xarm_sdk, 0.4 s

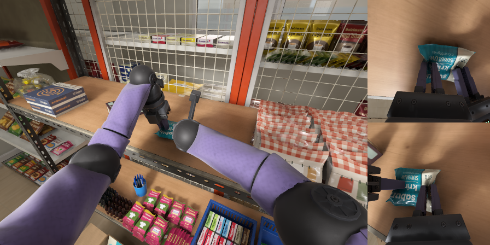R 508 209 21, 74 38 -55, 39 -91 -10, 8. L 503 282 23, 30 -8 -95, 19 -97 14, 9. Camera 135 40 323, 76 35 -55, 42 -91 0
right.set_servo_cartesian([508.0, 208.7, 20.9, -169.2, -56.0, 14.4])
right.set_gripper_position(106)
left.set_servo_cartesian([502.6, 282.0, 22.8, 171.7, -15.9, 13.1])
left.set_gripper_position(107)

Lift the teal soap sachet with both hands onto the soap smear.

right.set_servo_cartesian([508.6, 204.1, 41.7, -169.5, -55.2, 14.4])
right.set_gripper_position(85)
left.set_servo_cartesian([503.0, 280.4, 43.6, 171.8, -15.8, 13.1])
left.set_gripper_position(70)
